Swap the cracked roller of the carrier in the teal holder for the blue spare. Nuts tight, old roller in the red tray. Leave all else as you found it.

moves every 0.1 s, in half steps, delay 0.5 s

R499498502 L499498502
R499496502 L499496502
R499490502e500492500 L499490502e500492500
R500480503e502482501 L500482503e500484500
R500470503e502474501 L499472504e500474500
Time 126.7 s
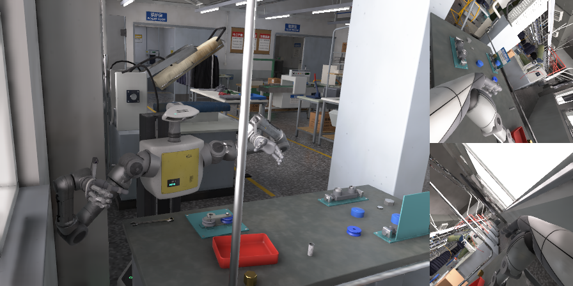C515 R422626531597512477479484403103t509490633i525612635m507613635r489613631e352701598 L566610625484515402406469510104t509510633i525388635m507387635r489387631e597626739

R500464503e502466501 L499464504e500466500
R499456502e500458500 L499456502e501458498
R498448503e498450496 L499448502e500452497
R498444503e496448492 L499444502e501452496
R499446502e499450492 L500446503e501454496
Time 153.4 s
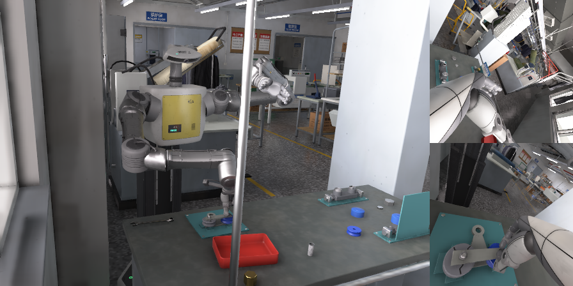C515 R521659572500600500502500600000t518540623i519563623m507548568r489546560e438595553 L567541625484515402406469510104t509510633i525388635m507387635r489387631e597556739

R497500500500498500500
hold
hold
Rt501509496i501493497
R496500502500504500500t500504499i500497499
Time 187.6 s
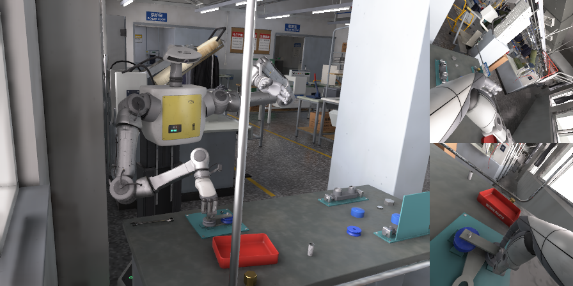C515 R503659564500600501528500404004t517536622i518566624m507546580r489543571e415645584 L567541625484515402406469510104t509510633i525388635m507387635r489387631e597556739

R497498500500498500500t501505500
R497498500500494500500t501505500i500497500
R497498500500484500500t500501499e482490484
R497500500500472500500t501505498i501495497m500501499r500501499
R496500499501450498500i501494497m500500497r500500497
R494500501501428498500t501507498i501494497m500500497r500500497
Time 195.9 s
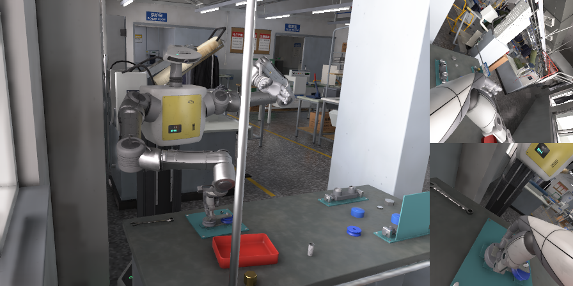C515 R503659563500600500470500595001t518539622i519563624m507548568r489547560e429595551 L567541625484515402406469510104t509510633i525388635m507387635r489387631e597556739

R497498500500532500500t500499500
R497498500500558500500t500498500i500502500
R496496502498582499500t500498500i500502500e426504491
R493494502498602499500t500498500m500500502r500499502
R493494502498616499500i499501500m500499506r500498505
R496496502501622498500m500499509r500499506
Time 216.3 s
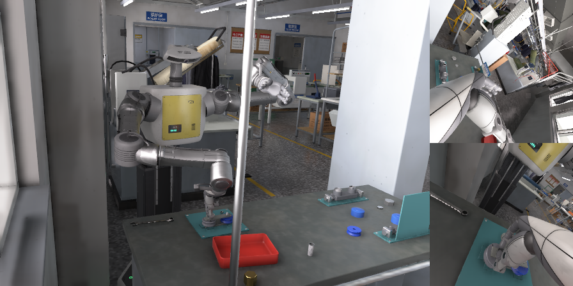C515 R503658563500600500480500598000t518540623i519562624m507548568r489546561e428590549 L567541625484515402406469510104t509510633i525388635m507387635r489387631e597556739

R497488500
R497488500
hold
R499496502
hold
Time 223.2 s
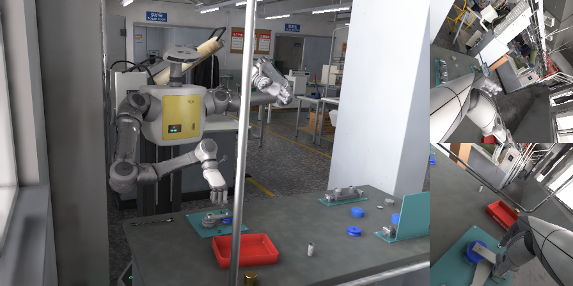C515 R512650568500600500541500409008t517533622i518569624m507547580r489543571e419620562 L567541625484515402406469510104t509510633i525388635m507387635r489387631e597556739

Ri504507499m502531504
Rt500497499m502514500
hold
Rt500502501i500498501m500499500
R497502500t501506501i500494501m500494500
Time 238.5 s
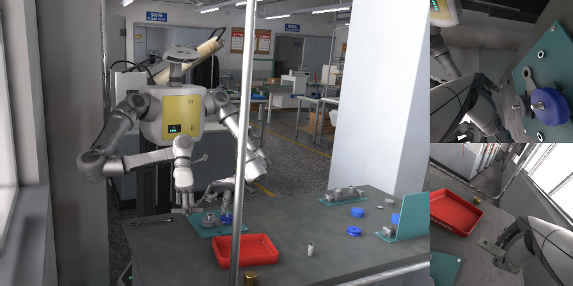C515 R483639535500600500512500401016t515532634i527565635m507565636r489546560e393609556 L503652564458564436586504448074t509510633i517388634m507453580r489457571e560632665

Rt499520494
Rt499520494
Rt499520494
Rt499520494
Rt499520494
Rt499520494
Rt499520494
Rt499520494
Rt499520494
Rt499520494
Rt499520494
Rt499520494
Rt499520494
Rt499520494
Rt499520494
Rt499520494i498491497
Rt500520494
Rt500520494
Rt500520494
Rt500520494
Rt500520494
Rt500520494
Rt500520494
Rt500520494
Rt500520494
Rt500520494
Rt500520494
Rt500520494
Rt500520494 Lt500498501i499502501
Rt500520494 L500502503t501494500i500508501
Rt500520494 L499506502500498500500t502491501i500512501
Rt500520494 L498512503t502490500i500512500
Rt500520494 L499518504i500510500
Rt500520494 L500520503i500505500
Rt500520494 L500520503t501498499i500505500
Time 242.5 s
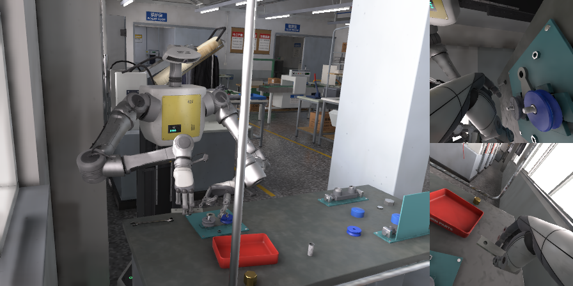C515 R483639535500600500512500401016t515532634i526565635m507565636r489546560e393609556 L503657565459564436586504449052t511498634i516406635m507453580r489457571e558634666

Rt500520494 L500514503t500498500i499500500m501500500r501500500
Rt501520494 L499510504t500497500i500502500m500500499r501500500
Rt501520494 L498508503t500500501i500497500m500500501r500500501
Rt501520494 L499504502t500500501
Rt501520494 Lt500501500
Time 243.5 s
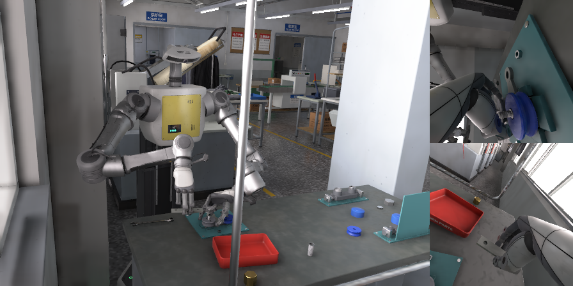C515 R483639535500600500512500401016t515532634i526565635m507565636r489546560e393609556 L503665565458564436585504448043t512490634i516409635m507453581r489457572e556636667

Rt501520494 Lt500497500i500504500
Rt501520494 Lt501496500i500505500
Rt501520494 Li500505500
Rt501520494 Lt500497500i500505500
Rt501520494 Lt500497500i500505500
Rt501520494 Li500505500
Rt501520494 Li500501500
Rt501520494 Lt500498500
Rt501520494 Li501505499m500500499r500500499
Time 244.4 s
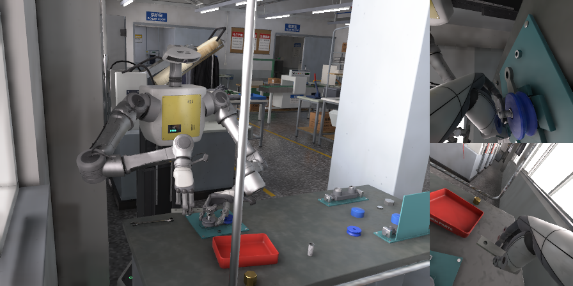C515 R483639535500600500512500401016t515532634i526565635m507565636r489546560e393609556 L503665565458564436585504448037t513487634i516414635m507453581r489457572e556636667

Rt501520494 Lt500491499i501512498m500500497r500500497
Rt501520494 Lt501485498i502518497m500500496
Rt501520494 Lt501484498r500500497
Rt501520494 Lt501483498i502517497m500500497r500500497
Rt501520494 Lt501483498m500500497r500500497
Rt501520494 Lt501483498m500500497r500500497
Rt501520494 Lt501483498m500500497r500499497
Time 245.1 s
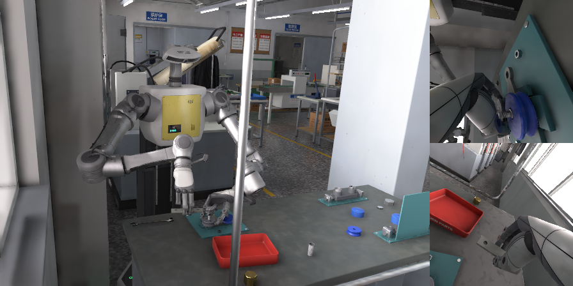C515 R483639535500600500512500401016t515532634i526565635m507565636r489546560e393609556 L503665565458564436585504448032t513484634i516419635m507453579r489457571e556636667

Rt502520494 Lt501483498m500500497r500499497
Rt502520494 L500496503t501483498m500500497r500499497
Rt502520494 L500492503t501483497m500500497r500499497
Rt502520494 L500486503t501483497m500499497
Rt502520494 L500480503t501483497r500499499
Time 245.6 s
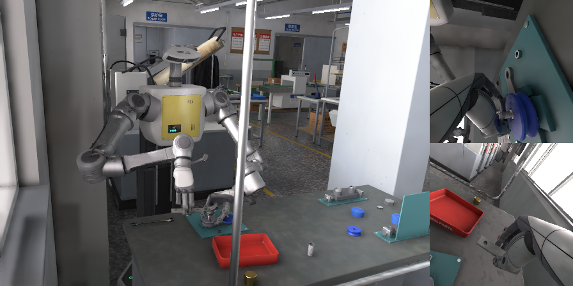C515 R483639535500600500512500401016t515532634i526565635m507565636r489546560e393609556 L503665565458564436585504448031t513483634i517420635m507453574r489456566e556636667

Rt502520494 L500476503t501484498r500499499
Rt502520494 L500472503t501483498m500499499
Rt502520494 L500468503t501483498
Rt502520494 L500468503t501483497
Rt502520494 L500472503t501483497i501517497
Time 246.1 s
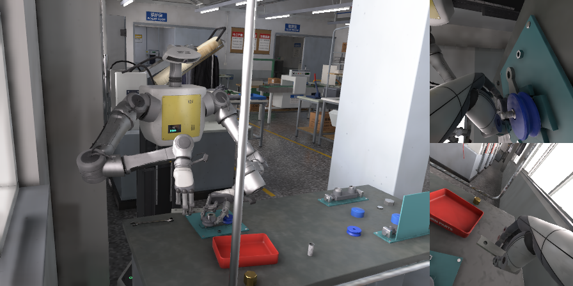C515 R483639535500600500512500401016t515532634i526565635m507565636r489546560e393609556 L503663565458564436585504448031t513483634i517419635m507452569r489455561e557636667

Rt502520494 L500478503t502483497
Rt502520494 L500484503t501483498
Rt502520494 L500490503t502483497
Rt502520494 Lt502483497
Rt502520494 Lt502483497
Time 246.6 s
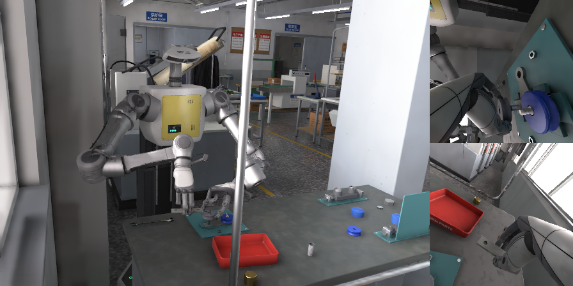C515 R483639535500600500512500401016t515532634i526565635m507565636r489546560e393609556 L503657565458564436585504448032t513483634i517419635m507451568r489454560e558634666

Rt502520494 Lt502483497
Rt502520494 Lt502483498
Rt502521494 Lt502483498
Rt502521494 Lt502483498
Rt502520494 Lt502483497
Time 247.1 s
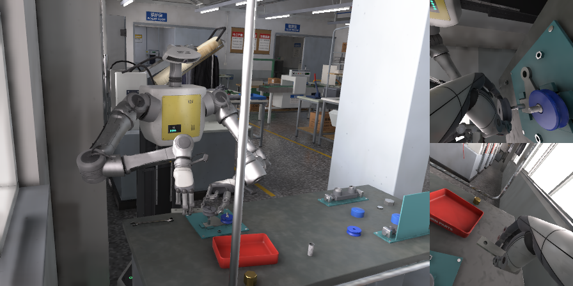C515 R483639535500600500512500401016t515532634i526565635m507565636r489546560e393609556 L503653565458564436585504448031t513483634i516419635m507451568r489454560e559633666

Rt502520494 L505496494500496500500t502483497
Rt502520494 L513496482500490500500t502483497
Rt502520494 L523496467500484500500t502483497
Rt502520494 L532496451498480499500t502483497
Rt502520494 L540494437498474499500t502483498
Rt502520494i498490497 L547494428498468499500t502483498
Rt503520494 L548492424499466502500t502483498
Rt503520493i498490496 L549492422499464502500t502483497
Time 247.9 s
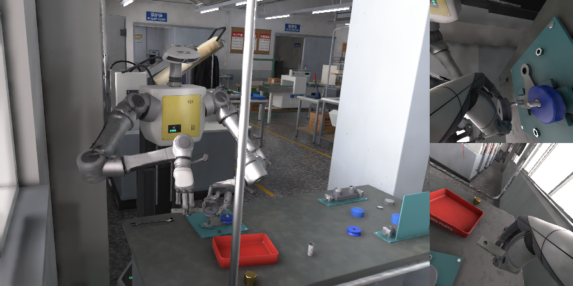C515 R483639535500600500512500401016t515532634i526565635m507565636r489546560e393609556 L506653561462565434589504454031t513483634i516419635m507451568r489454560e559632664

Rt503520493 L551492420498464499500t502483497
Rt503520493 L551492420498464499500t502483497e493466457
Rt503520494 L551492420498466499500t502483497e498456453
L552492419498464499500t502483498
L545496431498468499500t502483498
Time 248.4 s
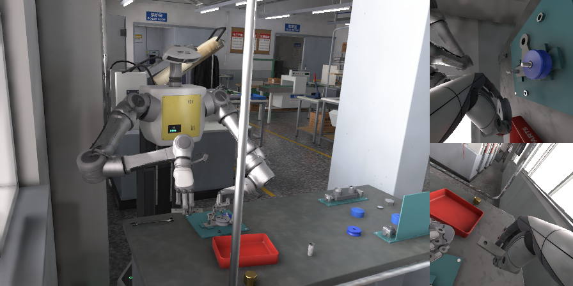C515 R483639535500600500512500401016t515532634i526565636m507565636r489546560e393609556 L517652543478565427597505476032t513483634i516419635m507451568r489454560e557629658

L536504447498476499500t502483498
L521512469498484499500t502483497
L508518489t502483497
L502514501t502483497
Lt502483497
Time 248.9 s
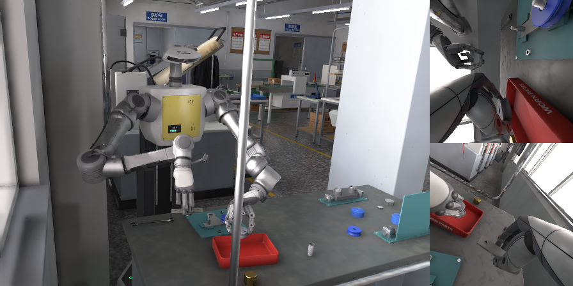C515 R483639535500600500512500401016t515532634i526565635m507565636r489546560e393609556 L532652519503565424600505509032t513483634i516420635m507451568r489454560e553619645

L499498504498500499500t502483498
Lt502483498
Lt502483498
L502502504t502483497
L502508504t502483497
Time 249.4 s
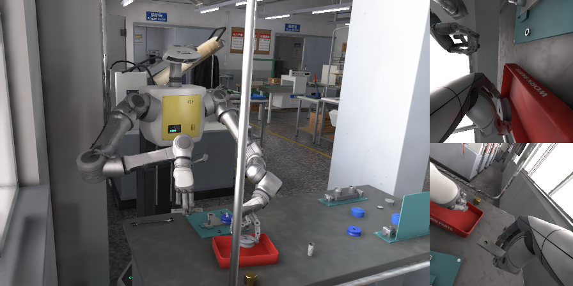C515 R483639535500600500512500401016t515532634i526565635m507565636r489546560e393609556 L535656515509565424599504515032t513483634i516419635m507451568r489454560e550618642

L500516503t502483497
L499522504t502483498
L499528504t502483498
L499528504t502483498
L499526504t502483497
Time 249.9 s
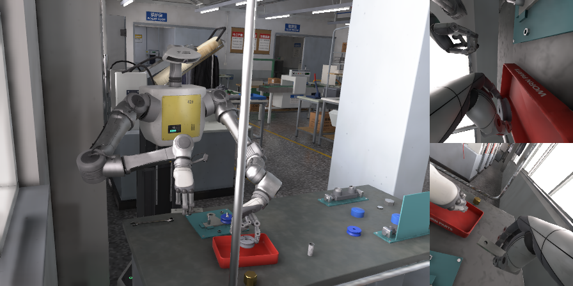C515 R483639535500600500512500401016t515532634i526565635m507565636r489546560e393609556 L535656515509564424599504515032t513483634i516419635m507451568r489454560e550618642

L499520504t502483497
L499514504t502483497
L499510504t502483497
L499506504t502483498
L499502504t502483498
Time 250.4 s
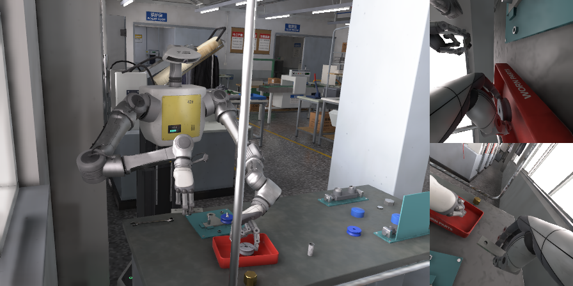C515 R483639535500600500512500401016t515532634i526565635m507565636r489546560e393609556 L535663515509564424599504515032t513483634i516420635m507451568r489454560e547619641

Lt502483498
Lt502483497
Lt502483497
Lt502483497
Lt502483498
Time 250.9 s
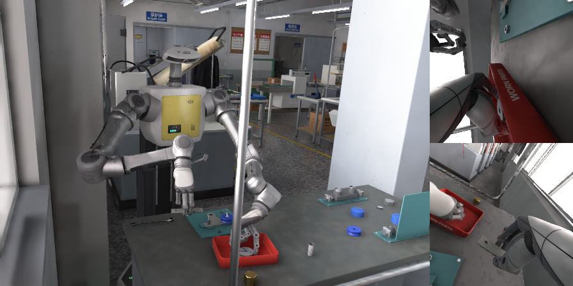C515 R483639535500600500512500401016t515532634i526565635m507565636r489546560e393609556 L535667515509564424599504515032t513483634i516420635m507451568r489454560e546620641

Lt502483498
Lt502483498
L501496506t502483497
Lt502483497
Lt502483497
Lt502483497
Lt502483498
Lt501488498i501512498
Lt500497500i500504500
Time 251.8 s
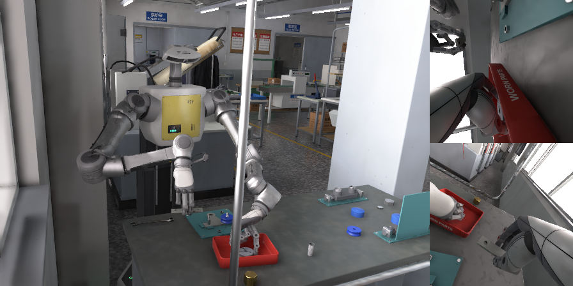C515 R483639535500600500512500401016t515532634i526565635m507565636r489546560e393609556 L535667515509564424599504515032t513483634i516419635m507451568r489454560e546620641

Lt500501500i500499500
L499496504
Li500499500
Lt500501500
Lt499503500i500497500
Lt499507500i500491500m500501504r500501504
Lt499507500i500491500m500501506r500501506
Lt499503500m500500506r500501506
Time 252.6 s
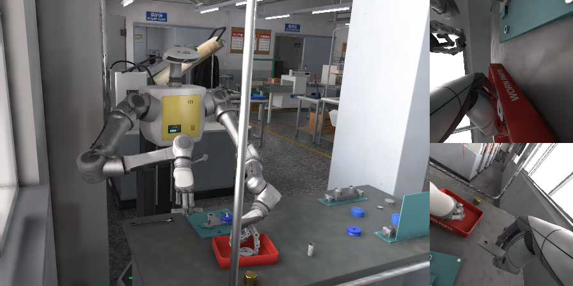C515 R483639535500600500512500401016t515532634i526565635m507565636r489546560e393609556 L535667515509564424599504515034t513485634i516418636m507451568r489454560e546620641

Lm500500507r500501506
Lm500501506r500501505
L499494504m500501505r500501504
L499486504
L499472504
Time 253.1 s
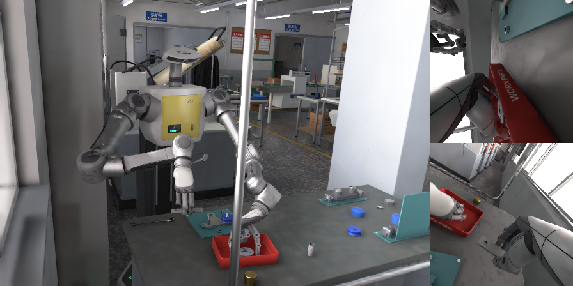C515 R483639535500600500512500401016t515532634i526565635m507565636r489546560e393609556 L535667515509564424599504515046t512492634i516408636m507452573r489455566e546620641

L501452506
L508438509500498500500
L535436519500494500500
L564444531500490500500
L588468542499486502500
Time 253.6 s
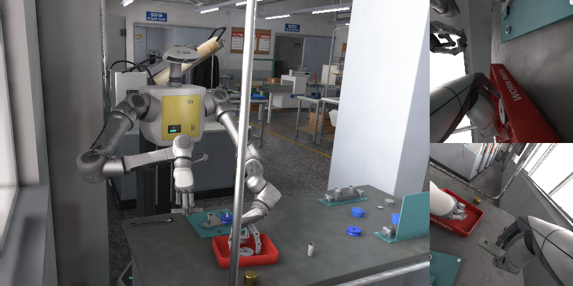C515 R483639535500600500512500401016t515532634i526565635m507565636r489546560e393609556 L535665515509564424599504515045t512491634i516408636m507453580r489456571e547620641

L598486547499484502500
L601498549500484500500
L602498548498484499500
L601500549500484500500
L601496549500482500500
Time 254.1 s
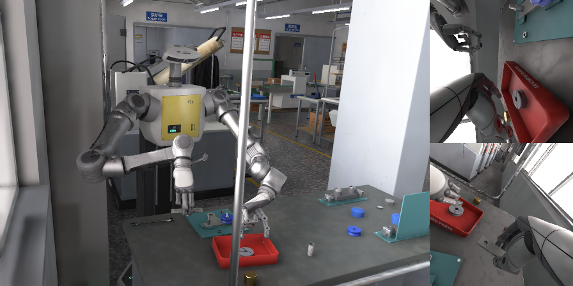C515 R483639535500600500512500401016t515532634i526565635m507565636r489546560e393609556 L547651520514564425597504522045t512491634i516408636m507453580r489456571e557620649

L602498548500482500500
L604498549498482499500
Rt505521494i498491497m499489495 L602498548500484500500
L601498549500484500500
L600498546500484500500
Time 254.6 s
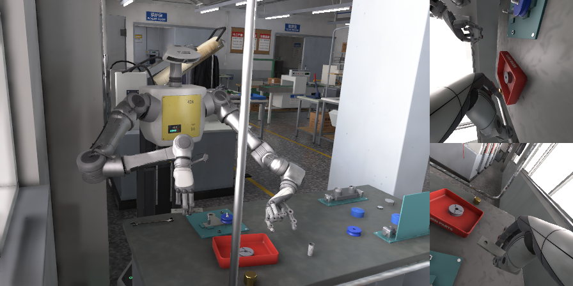C515 R483639535500600500512500401016t515532634i526565635m507565636r489546560e393609556 L571651531524565427594504535045t512491634i516408636m507453580r489456571e566622659

L600498546500482500500
L599498548500482500500
L599498548500482500500
L599498548501484498500
L602496548500484497500
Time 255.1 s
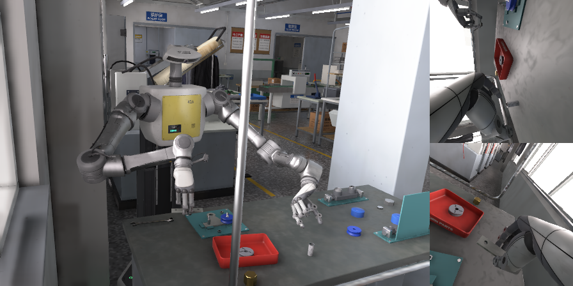C515 R483639535500600500512500401016t516532634i526565635m507565636r489546560e393609556 L602651545536564432587504550045t512491634i516408636m507453580r489456571e575620671

L600498546498482499500
L597498544500482500500
L576508535500486500500
L551516526501492498500
L525522514501496498500
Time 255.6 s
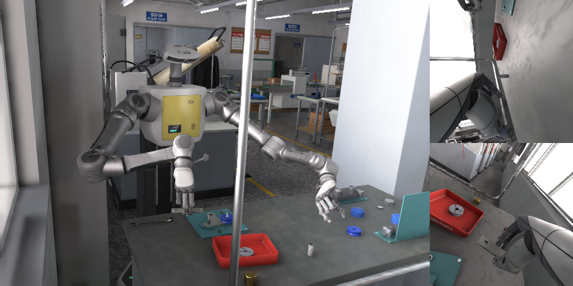C515 R483639535500600500512500401016t516532634i526565635m507565636r489546560e393609556 L626651555545565438579504561045t512491634i516408636m507453580r489456571e580617675

L506518505
L496514502
hold
hold
hold
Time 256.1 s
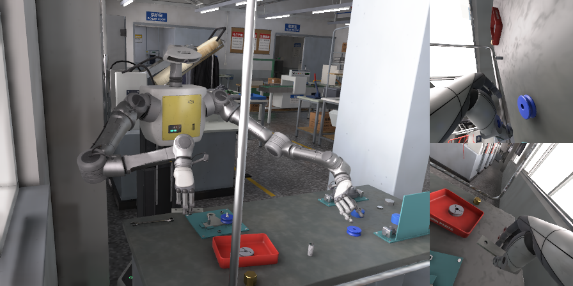C515 R483639535500600500512500401016t516532634i526565635m507565636r489546560e393609556 L647655564551564443572504570045t512491634i516408636m507453580r489456571e583611674

L498498503
hold
hold
hold
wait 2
L494496501
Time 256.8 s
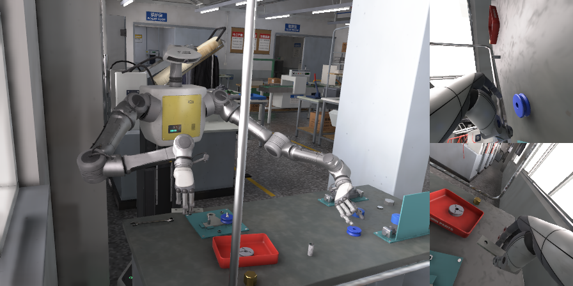C515 R483639535500600500512500401016t516532634i526565635m507565636r489546560e393609556 L647657564552564444571504570045t512491634i516408636m507453580r489456571e583612673

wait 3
L494506505
L492518507
L492528507
L494532505
L495530504
L494524501
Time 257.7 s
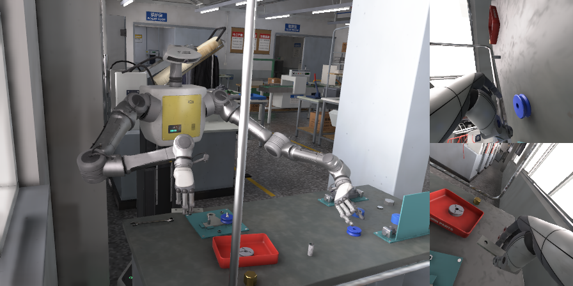C515 R483639535500600500512500401016t516532634i526565635m507565636r489546560e393609556 L647658564552564444571504570045t512491634i516408636m507453580r489456571e582612674

L496516502
L496512505
hold
L498502503
hold
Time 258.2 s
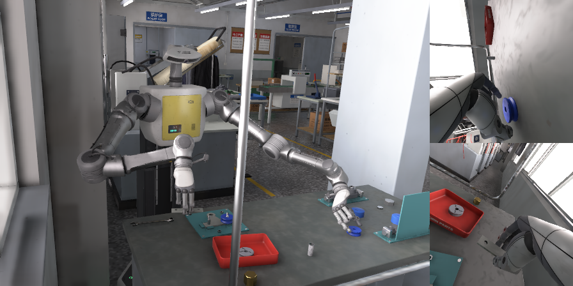C515 R483639535500600500512500401016t516532634i526565635m507565636r489546560e393609556 L646666565552564443571504570045t512491634i516408636m507453580r489456571e580614671

hold
hold
Li500501500
Lt500497500i500504500
hold
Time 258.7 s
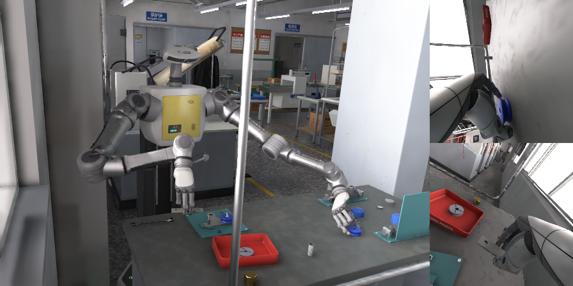C515 R483639535500600500512500401016t516532634i526565635m507565636r489546560e393609556 L646668565552564443571504570045t512491634i516408636m507453580r489456571e580614670

Li500504500
Lt500498500i500505500
Lt500498500i500505500
Li500505500
Lt500498500i500506500
Lt500498500i500506500
Lt500497500i500506500
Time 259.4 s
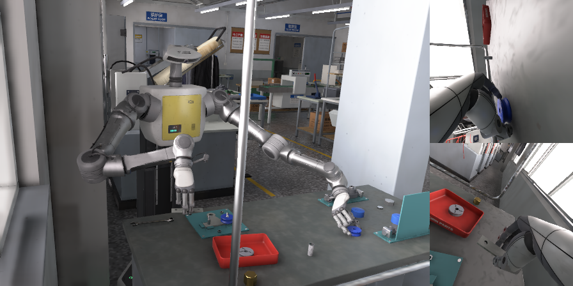C515 R483639535500600500512500401016t516532634i526565635m507565636r489546560e393609556 L646668565552564444571504570040t512489634i516412636m507453580r489456571e580614670

Lt500498500i501504499
Lt500491499i501510498m500500498r500500498
Lt501484498i502516496m500500496r500500497
Lt501482498i502516497r500500497
Lt501481497i502518496m500500497r500500497
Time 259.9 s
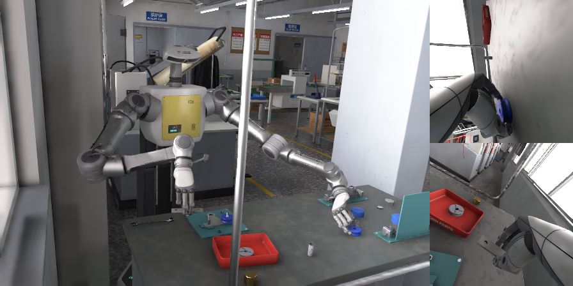C515 R483639535500600500512500401016t516532634i526565635m507565636r489546560e393609556 L646668565552564444571504570034t512487634i516420636m507453580r489456571e580614670

Lt501481497m500500497r500500497
Lt501482497m500500497r500500497
Lt501482498m500500497r500500497
Lt501482498m500500497r500499497
L495492504t501482498m500500497r500499497
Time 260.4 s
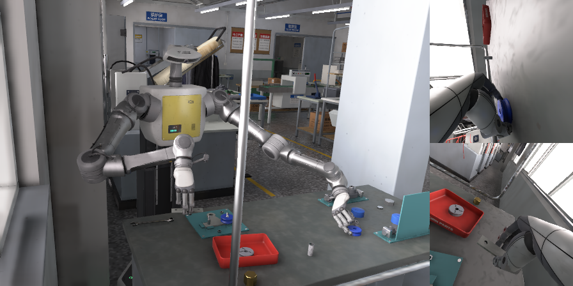C515 R483639535500600500512500401016t516532634i526565635m507565636r489546560e393609556 L646668565552564444571504570032t513486634i517421635m507453576r489456568e580614670

L495476504t501482498m500500497
L495456504t501482498m500499497r500499498
L495432504t501482498
L485420503500502500500t501482497r500499499e520490530
L449430504500512500500t501482497r500499499e517500538
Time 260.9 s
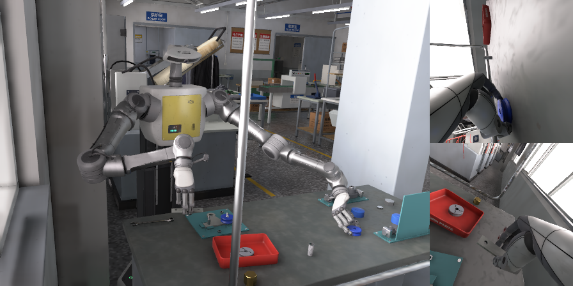C515 R483639535500600500512500401016t516532634i526565635m507565636r489546560e393609556 L646668565552564444571504570032t513485634i517421635m507453572r489456564e580614670

L416452504498522499500t501482497e508512542
L394474504497530500500t501482498e499522534
L385490503499532502500t501482498
L382498503500532500500t501482498
L383500502500534500500t502482498
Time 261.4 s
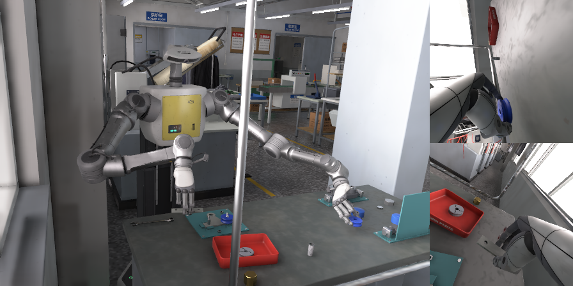C515 R483639535500600500512500401016t516532634i526565635m507565636r489546560e393609556 L643654565551565443572504569033t513485634i517421635m507452568r489454561e584614680

L382500503499534502500t502482498
L383498502499534502500t502482498
L383498502500534503500t502482498
L384498500502532501500t502482498
L384498500500532500500t502482498
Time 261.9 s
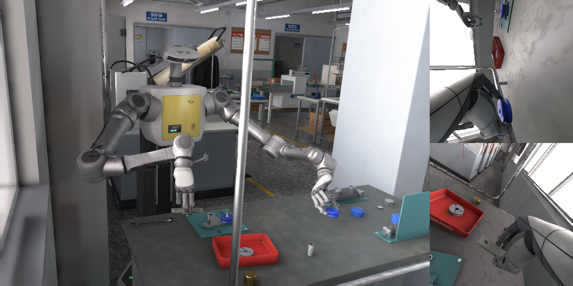C515 R483639535500600500512500401016t516532634i526565635m507565636r489546560e393609556 L615650565536564432587503549033t513485634i517421635m507452568r489454560e583621689

L384498500499534502500t502482498
L382500500499534502500t502482498
L384500500500532500500t502482498
L383498502502532501500t502482498
L384496500500534503500t502482498
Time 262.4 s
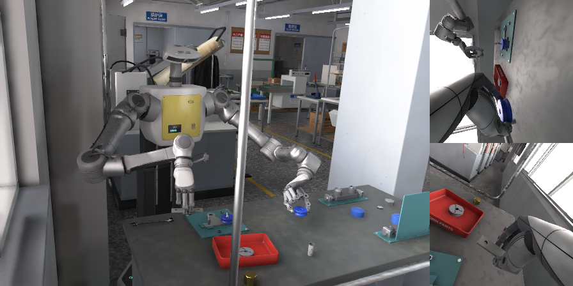C515 R483639535500600500512500401016t516532634i526565635m507565636r489546560e393609556 L587650565516564425597504524033t513485634i517421635m507452568r489454560e580624690

L384498500499534502500t502482498
L384498500500532500500t502482498
L386498498500532500500t502482498
L386498498500532500500t502482497
L387498500502532501500t502482497
